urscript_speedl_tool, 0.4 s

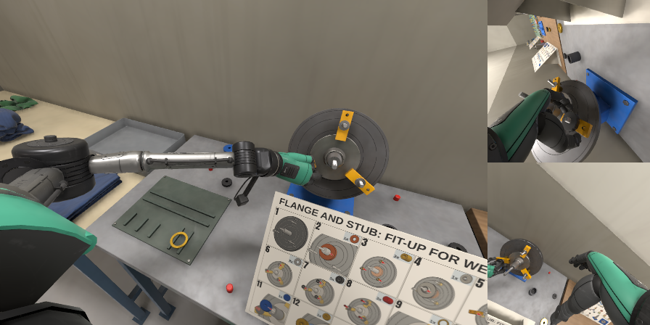R 337 -17 268, 0 100 0, 43 0 90, 96, tips 15 -12 123, 21 106 124, 4 106 125, -13 107 122, -28 104 102. L 155 401 446, 36 47 81, -87 -13 47, 49, tips 15 -14 124, 24 -79 126, 7 -78 125, -10 -40 66, -22 -40 59. Base. Head 26 39. Camera 577, -1 65 76, 100 1 0

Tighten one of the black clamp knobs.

speedl(in_tool([0.000, 0.000, 0.000, 0.00, 0.00, 0.00]), a=5) # right
rq_move(0) # right
set_thumb([0.000, 0.000, 0.000]) # right
set_index([0.000, 0.000, 0.000]) # right
set_middle([0.000, 0.000, 0.000]) # right
set_ring([0.000, 0.000, 0.000]) # right
set_little([0.000, 0.000, 0.000]) # right
speedl(in_tool([0.002, 0.000, -0.002, 0.00, 0.00, -0.23]), a=5) # left
rq_move(124) # left
set_thumb([0.000, 0.000, 0.000]) # left
set_index([0.000, 0.000, 0.000]) # left
set_middle([0.000, 0.000, 0.000]) # left
set_ring([0.000, 0.000, 0.000]) # left
set_little([0.000, 0.003, 0.003]) # left
set_base([0.000, 0.000, 0.000])
set_head([0.00, 0.00])
